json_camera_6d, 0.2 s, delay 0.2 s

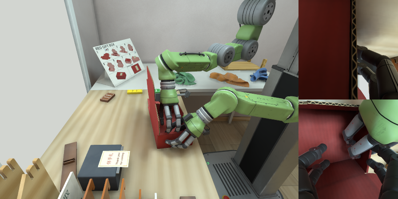R 82 105 616, 6 99 14, 15 13 -98, 79, tips 18 -48 146, 18 47 147, -18 46 147, -18 -48 146. L 83 164 591, -71 65 28, 13 51 -85, 6, tips 19 10 145, 18 -12 144, -18 -12 145, -18 9 145. Base. Camera 1258, -1 -86 -51
{"right": {"position": [0.082, 0.105, 0.616], "rotation": [0.988, -0.075, 0.137, 0.145, 0.130, -0.981], "gripper": 0.079, "thumb": [0.018, -0.048, 0.146], "index": [0.018, 0.047, 0.147], "middle": [-0.018, 0.046, 0.147], "ring": [-0.018, -0.048, 0.146]}, "left": {"position": [0.083, 0.164, 0.591], "rotation": [0.692, 0.569, 0.444, 0.129, 0.508, -0.851], "gripper": 0.006, "thumb": [0.019, 0.010, 0.145], "index": [0.018, -0.012, 0.144], "middle": [-0.018, -0.012, 0.145], "ring": [-0.018, 0.009, 0.145]}, "base": [0.000, 0.000, 0.000]}

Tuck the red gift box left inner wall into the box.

{"right": {"position": [0.081, 0.103, 0.618], "rotation": [0.991, -0.080, 0.110, 0.124, 0.216, -0.968], "gripper": 0.048, "thumb": [0.018, -0.048, 0.146], "index": [0.018, 0.017, 0.144], "middle": [-0.018, 0.023, 0.145], "ring": [-0.018, -0.048, 0.147]}, "left": {"position": [0.084, 0.162, 0.591], "rotation": [0.692, 0.568, 0.445, 0.138, 0.501, -0.854], "gripper": 0.000, "thumb": [0.019, 0.006, 0.143], "index": [0.018, -0.005, 0.141], "middle": [-0.018, -0.001, 0.141], "ring": [-0.018, 0.002, 0.142]}, "base": [0.000, 0.000, 0.000]}
